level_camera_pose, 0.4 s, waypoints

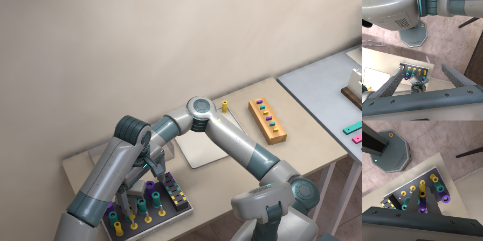R -235 1396 859, 0 100 0, -98 0 19, 21. L -145 1062 703, 0 100 0, -65 0 -76, 128. Base. Camera 1550, -3 74 68, 100 4 0
R441849465500600500402500519021 L464765426500600500435500424128 B500500500

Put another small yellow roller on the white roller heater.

R441861464500600500402500518000 B501500500
